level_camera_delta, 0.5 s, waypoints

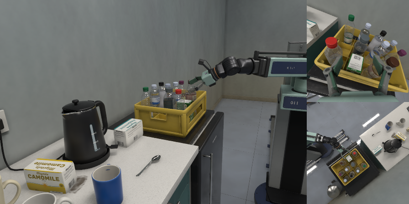R 179 278 1137, -81 48 34, 22 -29 93, 82. Base. Camera 455, -2 30 96, 100 6 0

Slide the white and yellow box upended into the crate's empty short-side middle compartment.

R470450440564449473500
